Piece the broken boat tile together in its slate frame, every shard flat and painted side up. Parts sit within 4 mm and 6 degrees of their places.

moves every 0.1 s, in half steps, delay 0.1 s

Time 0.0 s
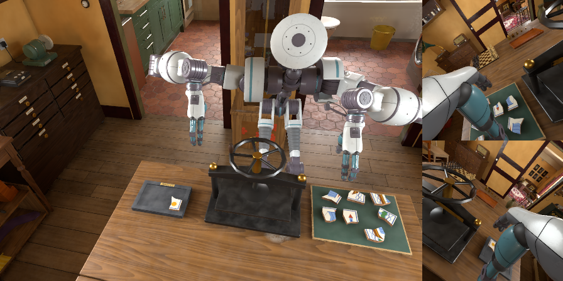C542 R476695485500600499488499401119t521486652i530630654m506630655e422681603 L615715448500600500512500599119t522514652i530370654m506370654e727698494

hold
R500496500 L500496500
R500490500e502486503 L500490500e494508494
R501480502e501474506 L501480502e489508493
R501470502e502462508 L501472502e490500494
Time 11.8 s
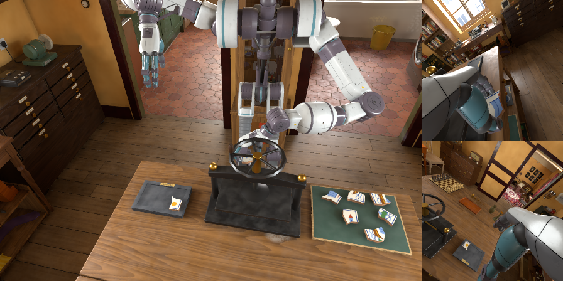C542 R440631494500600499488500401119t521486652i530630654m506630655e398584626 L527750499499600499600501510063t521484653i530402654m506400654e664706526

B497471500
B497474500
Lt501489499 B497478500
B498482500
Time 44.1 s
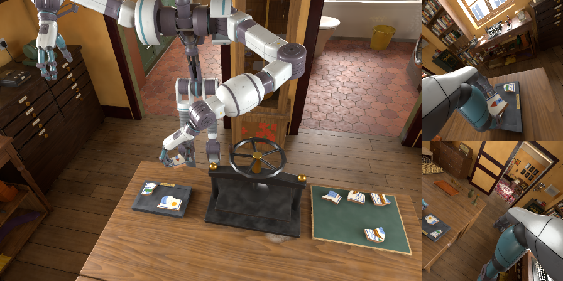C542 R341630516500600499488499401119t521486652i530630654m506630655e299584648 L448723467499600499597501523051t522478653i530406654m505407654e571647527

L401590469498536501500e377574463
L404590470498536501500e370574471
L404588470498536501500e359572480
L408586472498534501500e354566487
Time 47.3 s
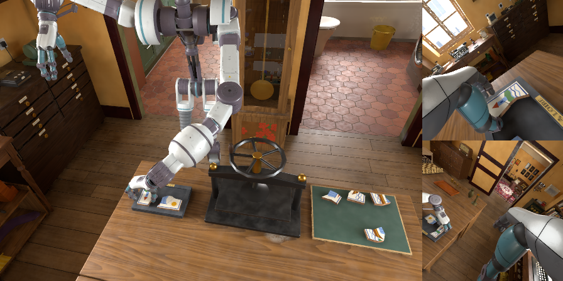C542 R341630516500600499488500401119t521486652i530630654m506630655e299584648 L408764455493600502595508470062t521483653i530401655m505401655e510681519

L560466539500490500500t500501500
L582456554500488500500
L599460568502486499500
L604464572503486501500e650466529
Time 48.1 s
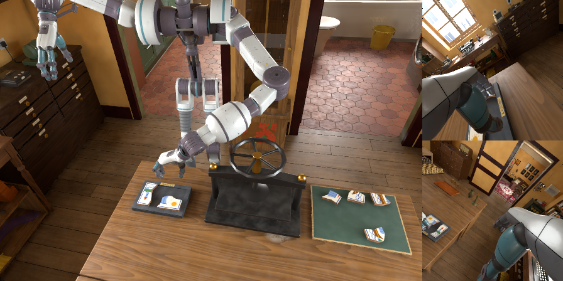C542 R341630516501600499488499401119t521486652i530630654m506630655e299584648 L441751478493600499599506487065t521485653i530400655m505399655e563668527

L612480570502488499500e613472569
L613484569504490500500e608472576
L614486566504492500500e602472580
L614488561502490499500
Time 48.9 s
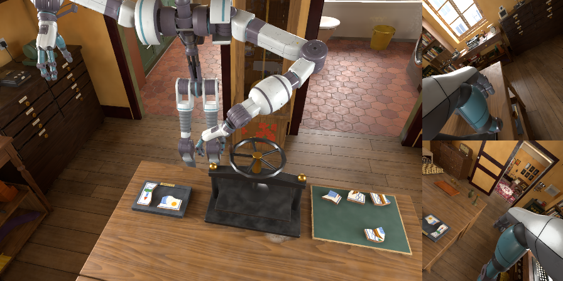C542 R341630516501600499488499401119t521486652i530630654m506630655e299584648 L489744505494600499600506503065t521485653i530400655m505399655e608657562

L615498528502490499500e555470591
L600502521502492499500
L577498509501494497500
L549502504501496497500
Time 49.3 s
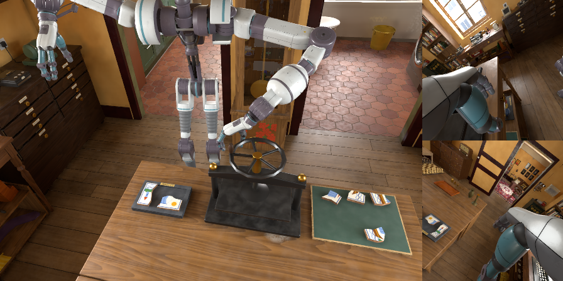C542 R341630516501600499488499401119t521486652i530630654m506630655e299584648 L513743511494600499599506510065t521485653i530400655m505399655e620650582

L523502500
L504500500502498499500
hold
hold
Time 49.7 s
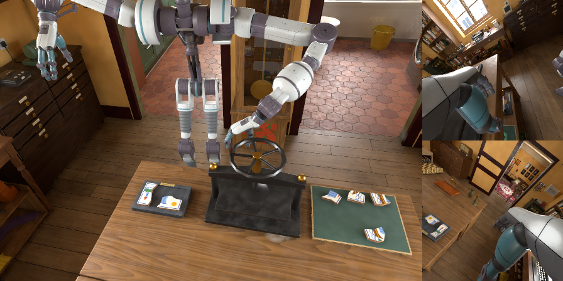C542 R341630516500600499488500401119t521486652i530630654m506630655e299584648 L519743512495600499599505512065t521485653i530400655m505399655e622649586

B501502500
B504507500
B510514500
B515522500
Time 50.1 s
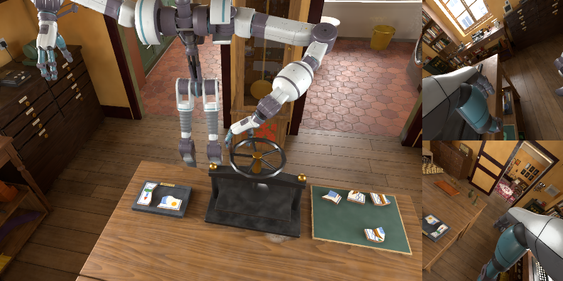C542 R342630516501600499488499401119t521486652i530630654m506630655e300584648 L520743512496600499599504513065t521485653i530400655m505399655e623649585

B519528500
B521532500
B522533500
B520531500
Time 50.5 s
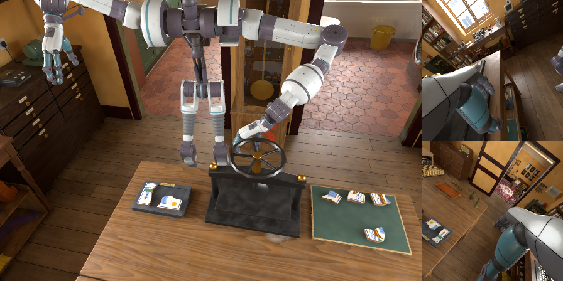C542 R352631507501600499488500401119t521486652i530630654m506630655e310584639 L530743503496600499599504513065t521485653i530400655m505399655e633649577

B518527500
B514521500
L497498502 B510514500
B504506500
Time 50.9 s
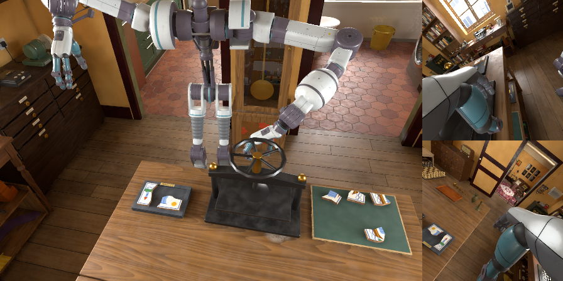C542 R364630497500600500488500401119t521486652i530630654m506630655e321584630 L541743493495600499599505513065t521485653i530400655m505399655e644649567

hold
hold
hold
hold
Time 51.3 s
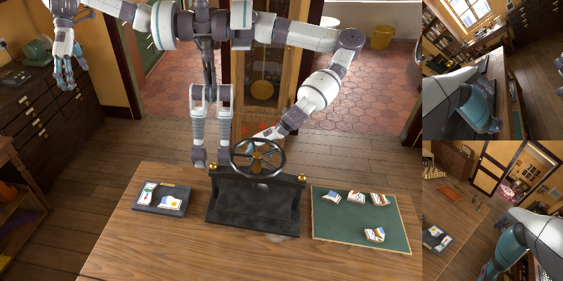C542 R364630497500600500488500401119t521486652i530630654m506630655e322584629 L542743492496600499599504513065t521485653i530400655m505399655e645649566

hold
hold
hold
hold
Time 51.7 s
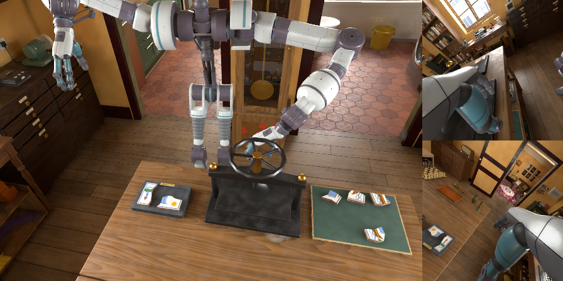C542 R364631496500600500488500401119t521486652i530630654m506630655e322584629 L542743492496600499599504513065t521485653i530400655m505399655e645649566

hold
hold
L518504499500498500500
L538506499500496500500
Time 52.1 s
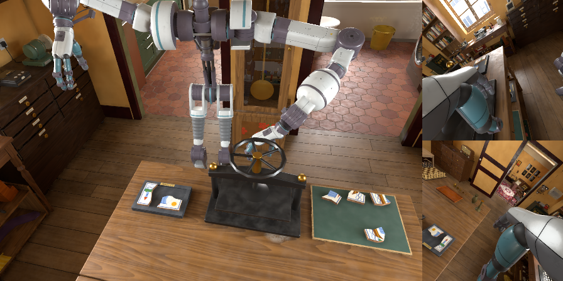C542 R364630497500600499488499401119t521486652i530630654m506630655e322584629 L542743492496600499599504513065t521485653i530400655m505399655e645649566

L571506498500492500500
L596504498500488500500
L615506491500482500500
L623510482500478500500
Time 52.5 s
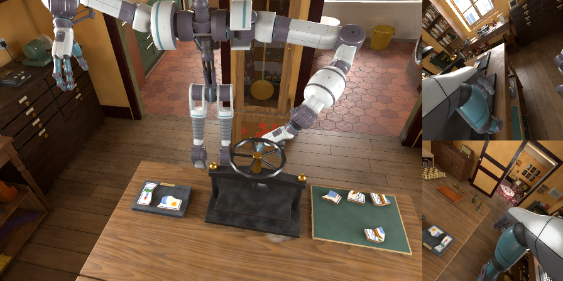C542 R364631496501600499488500401119t521486652i530630654m506630655e322584629 L555744492496600499598504518065t521485653i530400655m505399655e649647574

L626516474501474497500
L622518464501472497500
L618518457501470497500
L617520451499466498500
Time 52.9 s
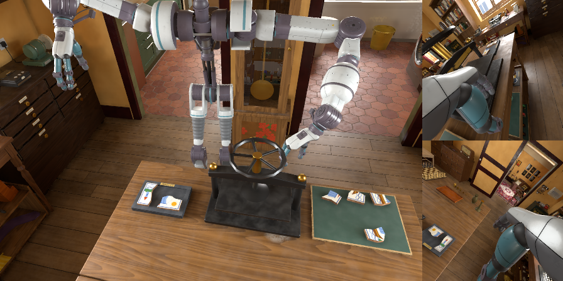C542 R364630497501600499488499401119t521486652i530630654m506630655e322584629 L581747487496600499593504536065t521485653i530400655m505399655e651643584

L614522446499464498500
L611524441501464497500
L607524434501462497500
L605528430499460498500
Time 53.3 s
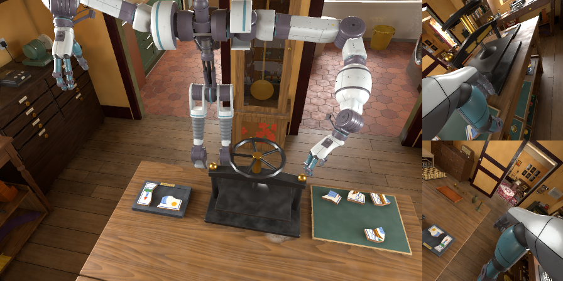C542 R364630497500600499488499401119t521486652i530630654m506630655e322584629 L606751475497600499582503558065t521485653i530400655m505399655e651644584

L601530428499460498500e489514460
L598532425499460498500
L591530425498460497500
L581534437500464496500
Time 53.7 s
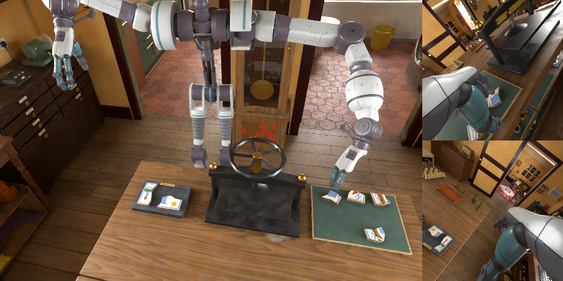C542 R364630497500600499488499401119t521486652i530630654m506630655e322584629 L627757460497600499562503579065t521485653i530400655m505399655e649647576

L563526450498472497500
L544518463499480498500
L521512481499488498500
hold
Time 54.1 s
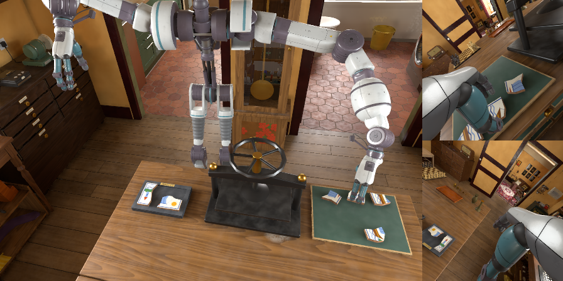C542 R364630496500600499488500401119t521486652i530630654m506630655e322584629 L642763449498600499544502590065t521485653i530400655m505399655e646652568

hold
hold
hold
hold
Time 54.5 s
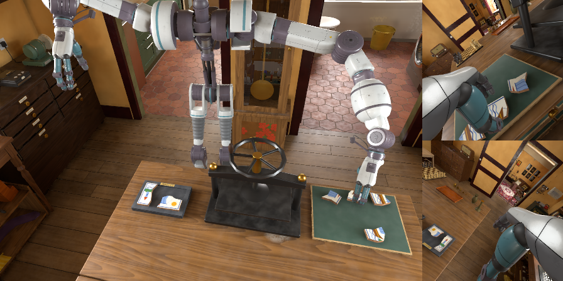C542 R364630497500600499488499401119t521486652i530630654m506630655e322584629 L642763448499600499542502591065t521485653i530400655m505399655e645653568

L501512502t500499500i500501500m500501500
L502522503t500498500i500502500m500502500
L500526504502500499500t500497500m500501500
L500522500t500494500i500504500m500502500
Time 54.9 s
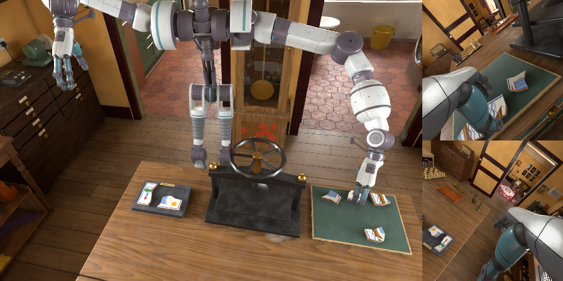C542 R364631497500600499488500401119t521486652i530630654m506630655e322584629 L643766449499600499542502591063t521484653i530400655m505400655e645654567

L500516500t500498500i500503500m500503500
L500508500t500496500i500505500m500505500
Lt500496500i500505500m500505500
L500500500i500505500m500505500
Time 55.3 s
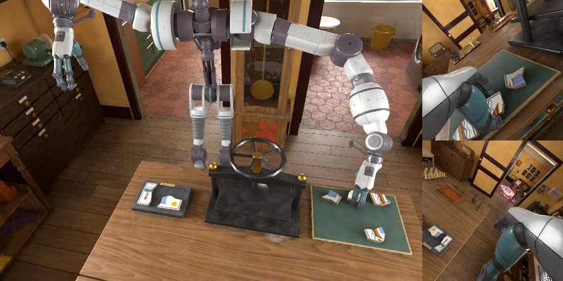C542 R364631496500600500488500401119t521486652i530630654m506630655e322584629 L643769449499600499542501591056t521480653i530404655m505403655e644655566

Lt500501500i500501500m500505500
Lt500498500i500501500m500501500
L500498500t500493499i500504499
L500490500t501488498i500506499m500501499
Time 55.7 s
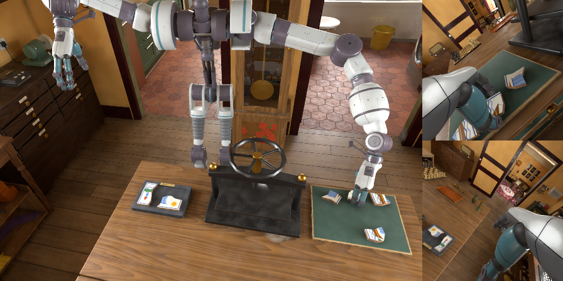C542 R364630497500600499488500401119t521486652i530630654m506630655e322584629 L643769449499600499542501591052t521479654i530407655m505407655e644655566

L498482501m501503499
L490476506498496501500t501489499i500508499m501505499
L476476514500488500500
L464472521500484500500
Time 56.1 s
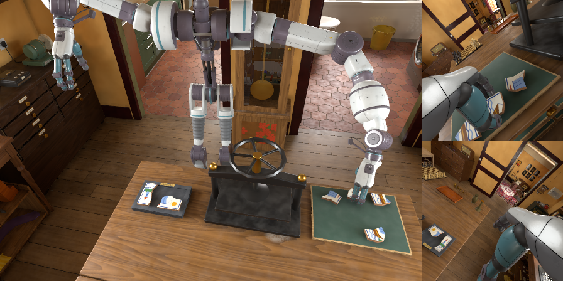C542 R364630496500600500488500401119t521486652i530630654m506630655e322584629 L641766450499600499540501592049t521477653i530408654m506407655e645653568

L456466523500480500500m500504499
L452466525500478500500
L450468526500478500500
L450470529501480502500
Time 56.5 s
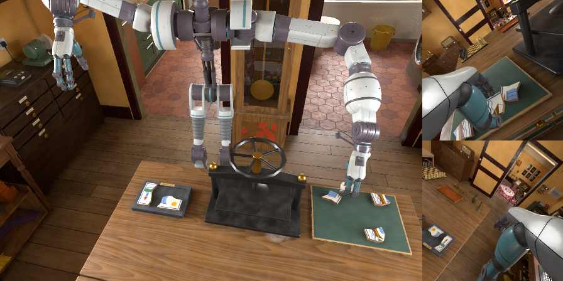C542 R364630497500600500488500401119t521486652i530630654m506630655e322584629 L632759455500600499525501597049t521478653i530408654m506407655e649647576

L449472527501480502500
L449472524500480500500
L445472529500478500500
L435472535501474502500
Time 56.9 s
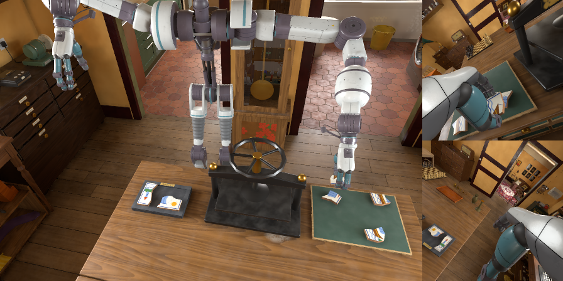C542 R364630497500600500488500401119t521486652i530630654m506630655e322584629 L621753460500600499511501599049t521478653i530408654m506407655e651643583

L425470538500470500500
L414466543500466500500
L399464549500460500500
L389466555500458500500
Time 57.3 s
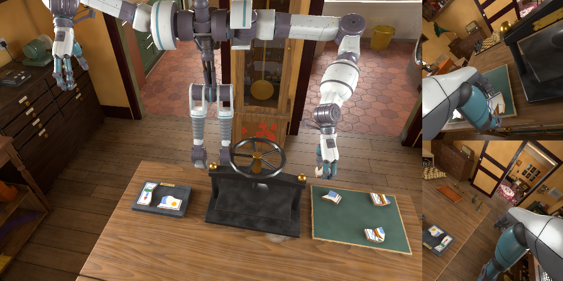C542 R364630497500600500488500401119t521486652i530630654m506630655e322584629 L605746469500600498487502599049t521478653i530408654m506407655e652641587

L381470555500458500500
L380476553502460499500e484514436
L378478549502460499500e474516411
L369476550502458499500
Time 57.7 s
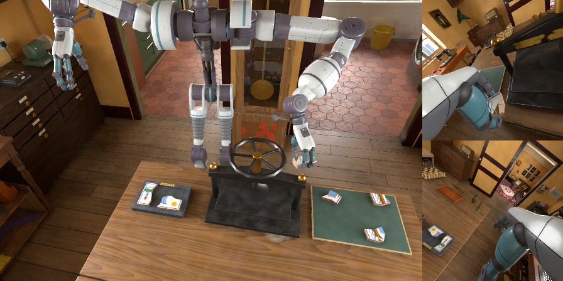C542 R364631497500600500488500401119t521486652i530630654m506630655e322584629 L582741480501600497459503591049t521478653i530408654m506407655e651643582

L366476545503460498500
L373488541506464499500
L369488534504466500500e415538353
L368490528503466498500e399542348
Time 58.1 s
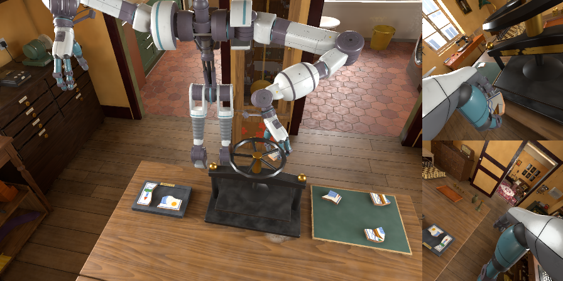C542 R364631497500600500488500401119t521486652i530630654m506630655e322584629 L555735490500600497435503576049t521478654i530408654m506407655e641649558

L367492521503468498500e380548352
L369496518505470497500e372552366
L374498510506472499500e367536378
L377500504504474500500e358492381
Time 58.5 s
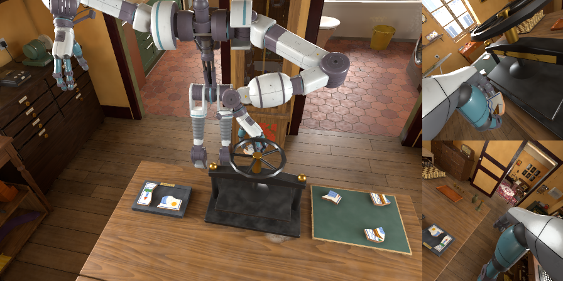C542 R364630496500600500488500401119t521486652i530630654m506630655e322584628 L528734494501600497419503559049t521478654i530408654m506407655e619659529

L373502497503474498500t502489498i499507499e344464382
L368504488503474498500e336462396
L364514481504474500500e337468414
L368518472503476501500e336450428
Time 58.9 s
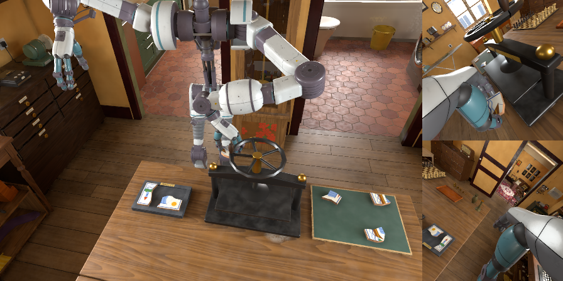C542 R364631497500600500488500401119t521486652i530630654m506630655e322583629 L502735493502600498409503542049t522477653i530408654m506407655e588655506

L375524464502480499500e333426442
L383532454502484499500e341438460
L390540446501488502500e365484478
L398550439501490502500e388526490
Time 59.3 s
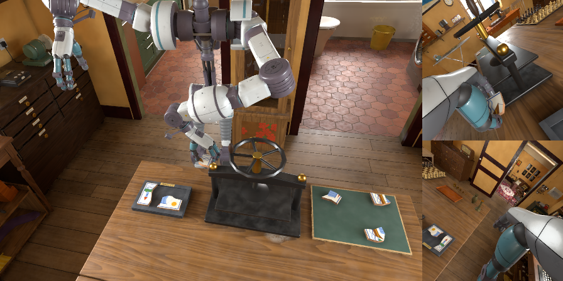C542 R364630497500600500488500401119t521486652i530630654m506630655e322583629 L476741484503600499404503528049t522477653i530408654m506407655e553643493

L405558432501492502500e399544496
L414560427499496503500e404546505
L422558429e411546510
L433548435497500502500e422538513
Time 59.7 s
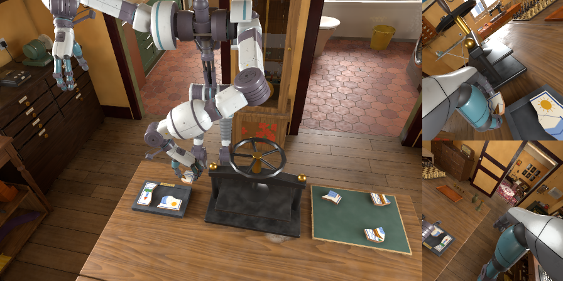C542 R364631496500600500488500401119t521486652i530630654m506630655e322584628 L456753470503600501403503523049t522477653i530408654m506407655e530651492

L451540452e440534512
L469528467e461522509
L487512482
hold
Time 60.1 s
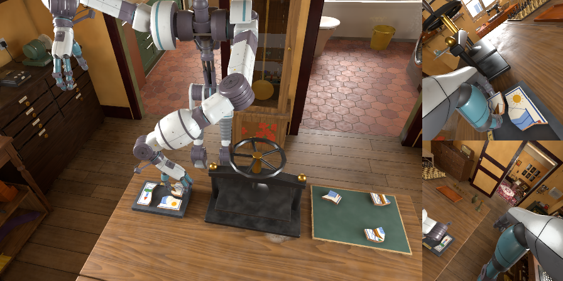C542 R364630497500600499488499401119t521486652i530630654m506630655e322584629 L446760461503600500403503523049t522477653i530408654m506407655e516658495

Lt500489498i500507499
hold
hold
L502508499
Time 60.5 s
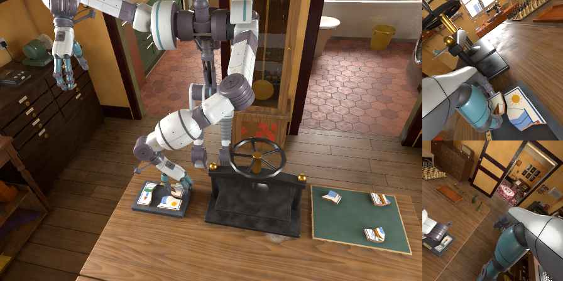C542 R364630497500600499488500401119t521486652i530630654m506630655e322584629 L446761461502600499403502523049t522477653i530408654m506407655e515658495

L501516497502500499500
L501520497502500496500
L497518499499500494500
L497516502497500490500
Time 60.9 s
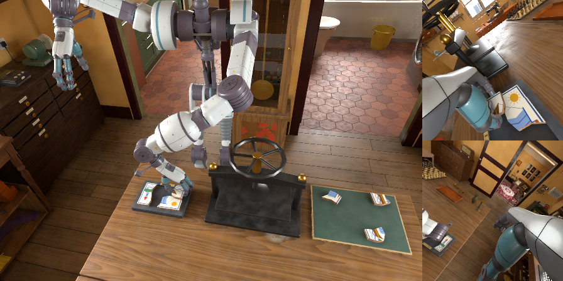C542 R364630496500600500488500401119t521486652i530630654m506630655e322584629 L446764460504600500403504523049t522477653i530408654m506407655e514660496

L497514502497500490500t500492499i500505499m500503499
L498508501t500497500i500502500m500501500
L500504500t500501500i500499500m500499500
hold
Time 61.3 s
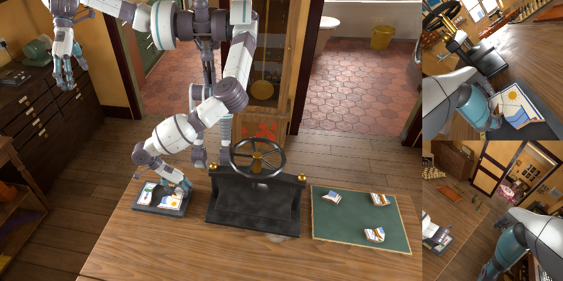C542 R364631497500600499488500401119t521486652i530630654m506630655e322584629 L446766460509600499403509523050t522478653i530408655m506407655e510662497

Lt500501500i500499500m500499500
Li500499500m500499500
L500500500t500503500i500497500m500497500
Lt500504500i500496500m500496500
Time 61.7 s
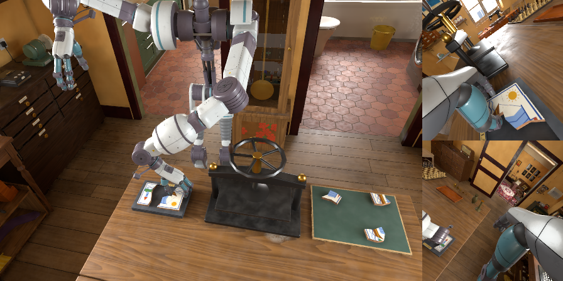C542 R364630497500600499488500401119t521486652i530630654m506630655e322584629 L446766460509600499403509523053t522480653i530406655m506406655e510662497

Lt500505500
hold
L500496500
L500486500
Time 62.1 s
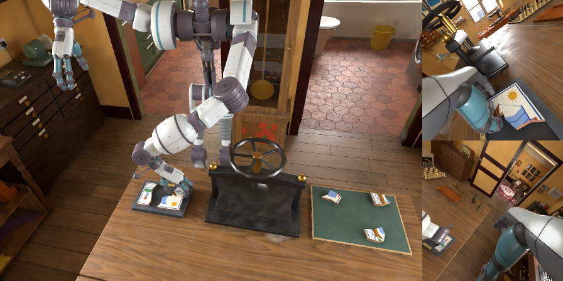C542 R364630497500600500488500401119t521486652i530630654m506630655e322584629 L446766460509600499403509523061t522483653i530403655m506402655e510662497

L503478505500502500500t500502500i500497500m500498500
L511476515500504500500t500501500
L526470533502510499500m500498500e540466486
L544454553502516499500t500499500e565450481
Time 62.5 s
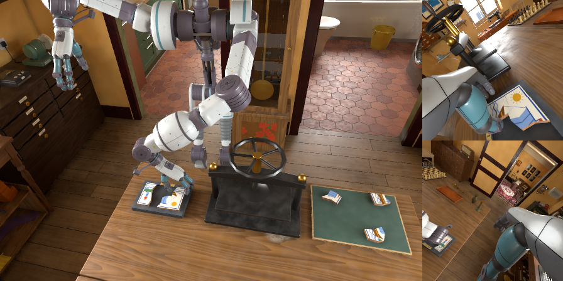C542 R364631497500600499488500401119t521486652i530630654m506630655e322584629 L447762463509600498404509525064t522485653i530400655m506400655e512660496

L560438567501520502500e584440482
L571432575501522502500e595436485
L581432573503524501500e598436490
L589438571504522500500e601442495
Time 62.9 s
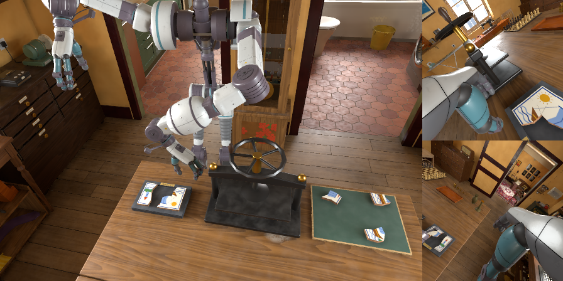C542 R364630497501600499488499401119t521486652i530630654m506630655e322584629 L460749476507600496409508540064t522484653i530400655m506400655e529648492

L598442559504520500500e606444504
L608452551502516499500e613450511
L618462540502512499500e619456519
L625474532504510500500e623462526
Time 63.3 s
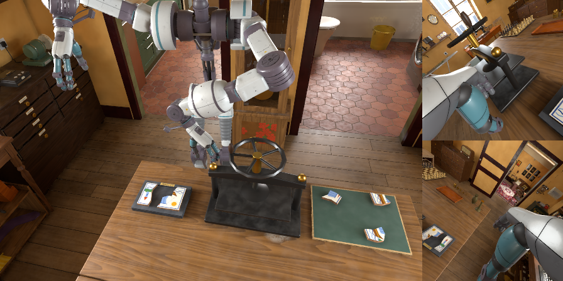C542 R364630496501600499488499401119t521486652i530630654m506630655e322584629 L481738488506600496415507552064t522484653i530400655m506400655e551636493

L629484523504508500500e628468535
L629494516503506501500e627476544
L629502511e625480553
L629510511502502499500e623488561
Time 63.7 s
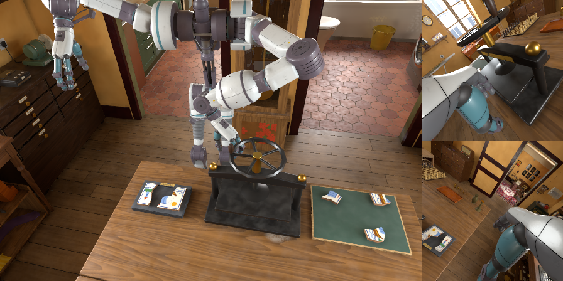C542 R364630497501600499488499401119t521486652i530630654m506630655e322584629 L508735493505600497418506557064t522484653i530400655m506400655e579629500

L629516507e622492568
L628522505500502500500e618496577
L626526499500502500500e615500584
L626526494500502500500e608502590
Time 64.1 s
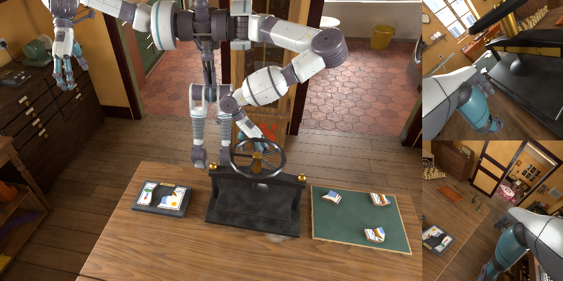C542 R364631497501600499488499401119t521486652i530630654m506630655e322584629 L535739494504600498419505559064t522484653i530400655m506400655e605627514

L627528489500502500500e603504598
L625526481500504500500e596504602
L622528476501504502500e592524611
L616530470501504502500e588554620
